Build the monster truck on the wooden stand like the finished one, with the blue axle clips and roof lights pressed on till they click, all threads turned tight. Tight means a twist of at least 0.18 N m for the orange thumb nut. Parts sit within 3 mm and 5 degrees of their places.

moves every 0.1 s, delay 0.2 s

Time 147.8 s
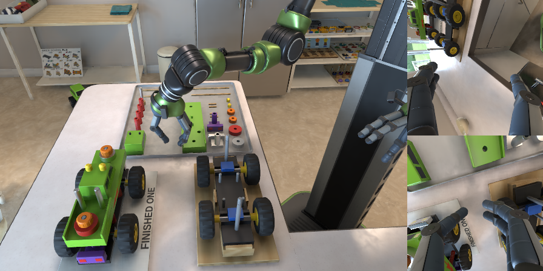C539 R474632419505600499599495487026t500478645i512521647m488521647e557583469 L607618389435572477568569524126t500575645i512426647m488426647e712577425

R460503554500505500500
R460503555500505500500
R460503555500505501500
R460504555500505501500
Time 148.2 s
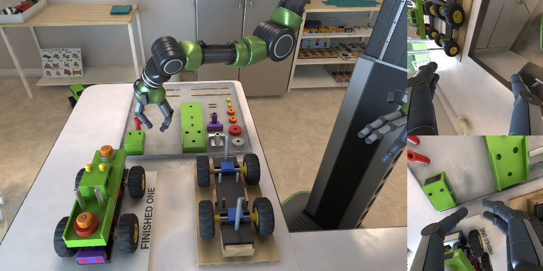C539 R461633435506600499598494482026t500478645i512521647m488521647e552582472 L607617389434572477568569524126t500575645i512426647m488426647e712577425

R460507553500505501500
R463511550500505500500
R473519537
R485524523
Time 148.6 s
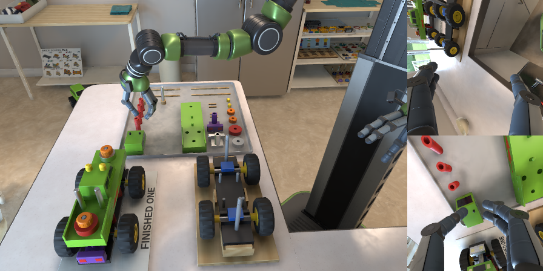C539 R446635454505600499597494476026t500478645i512521647m488521647e543578477 L607617389435572477568569524126t500575645i512426647m488426647e712577425

R495519510
R499509503
hold
hold
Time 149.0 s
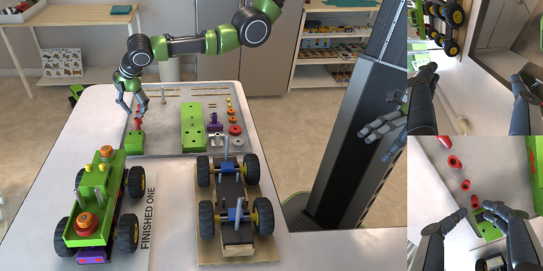C539 R439643465506600498596494473026t500478645i512521647m488521647e536574480 L606618389435572477568569524126t500575645i512426647m488426647e712577425

hold
hold
hold
hold
R502499500
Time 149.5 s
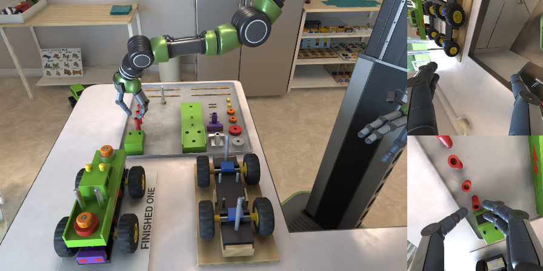C539 R438643465505600499596494473026t500478645i512521647m488521647e536574480 L607618389435572477568569524126t500575645i512426647m488426647e712577425

R502499499
hold
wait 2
R502507500501501500500
R502515499t500504500i500496500m500496500
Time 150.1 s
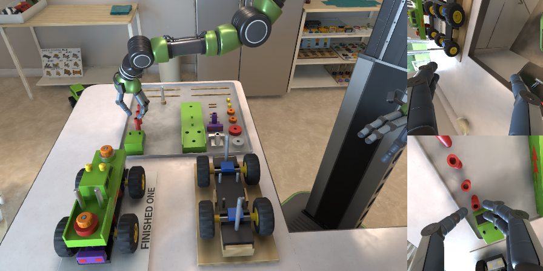C539 R439643464505600499596494473026t500478645i512521647m488521647e536574480 L607618389435572477568569524126t500575645i512426647m488426647e712577425

R502520499t500505500i500495500m500495500
R502519499i500495500m500495500
R502512500t500505500i500495500m500495500
R501505500t500505500i500495500m500495500
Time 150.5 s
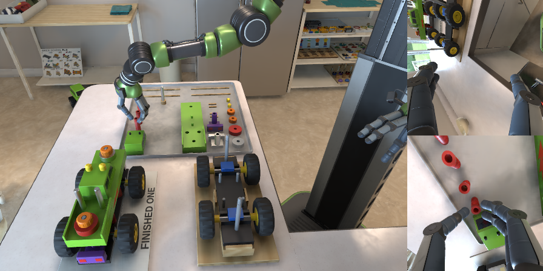C539 R439648464506600499596494472019t500482645i512518647m488518647e535573479 L607618389435572477568569524126t500575645i512426647m488426647e712577425

Rt500505500i500495500m500495500
R501499500t500505500i500495500m500495500
Rt500499500i500499500m500495500
Rt500501499i500498499m500499499
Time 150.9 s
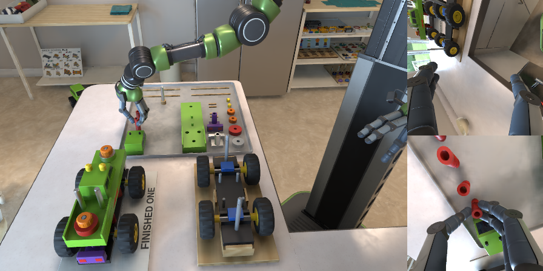C539 R439651464506600499596495472009t500486646i512513647m488513647e534573479 L607618389435572477568569524126t500575645i512426647m488426647e712577425

Rt500507497i500494498m500496498
Rt500512495i500492497m500494497
hold
Rt500509497i500492497
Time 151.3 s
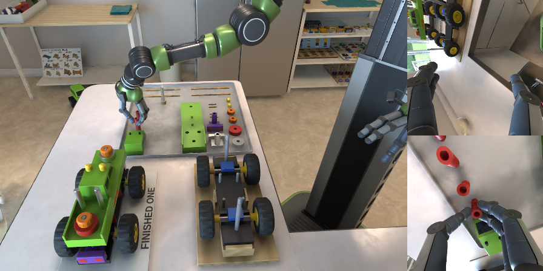C539 R439651464506600499596495472008t500487645i512512647m488511647e534573479 L607618389435572477568569524126t500575645i512426647m488426647e712577425

hold
hold
R501485500
R502470500
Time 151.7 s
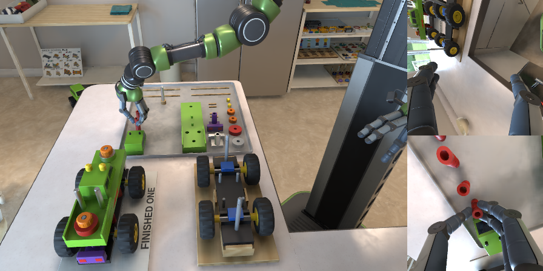C539 R439651464505600499596495472007t500488645i512512647m488511646e534573479 L607618389435572477568569524126t500575645i512426647m488426647e712577425

R504453497
R509445492500499500500
R518447479500498500500t500510496i500491496m500492497
R528458466500496500500t500511495i500490496
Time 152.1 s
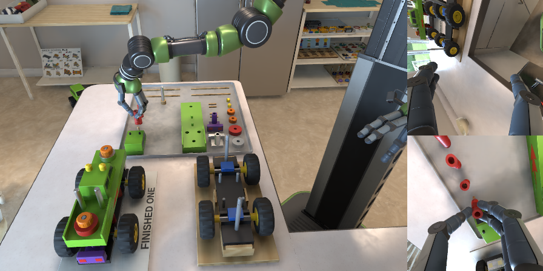C539 R439640463505600499596495472006t500488645i512512647m488511646e536574480 L606618389435572477568569524126t500575645i512426647m488426647e712577425

R536473455500495500500t500512495i500489496m500490496
R540485450500495500500
R541493448500495499500
R541496447500494499500
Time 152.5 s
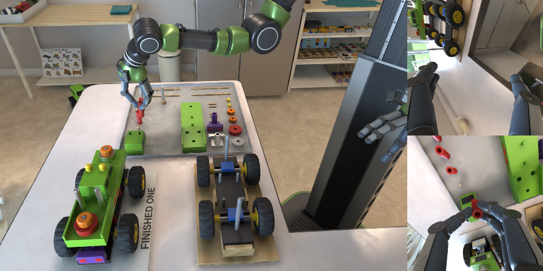C539 R449626451504600499597496477006t500488645i512512647m488511646e543578477 L607618389435572477568569524126t500575645i512426647m488426647e712577425

R541496447499494499500
R541495447499494500500
R542496448500495500500
R542496447500495500500t500508497i500492497m500494498
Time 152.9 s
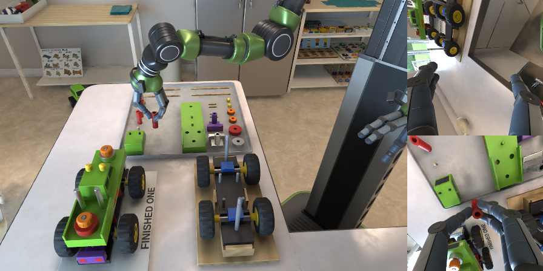C539 R463625433505600500598495483006t500488645i512512647m488511646e551582472 L607618389435572477568569524126t500575645i512426647m488426647e712577425

R542496447500494499500
R541496447499494499500
R541496447499494500500m500493497
R541496448500495500500
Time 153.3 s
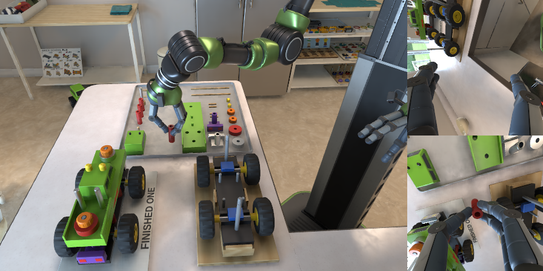C539 R478624414505600500599495490006t500488645i512512647m488511647e558583466 L607618389435572477568569524126t500575645i512426647m488426647e712577425

R541495448500495500500
R541495448500494499500
R541495447499494499500
R541497448499494500500
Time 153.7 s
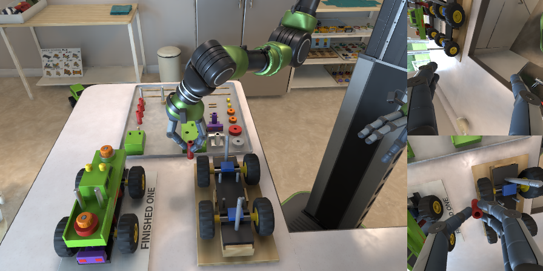C539 R492622395505600501600495497006t500488645i512512647m488511646e562582460 L607618389435572477568569524126t500575645i512426647m488426647e712577425

R540499448499495500500
R538504452500495500500
R529513464
R518521479500497500500
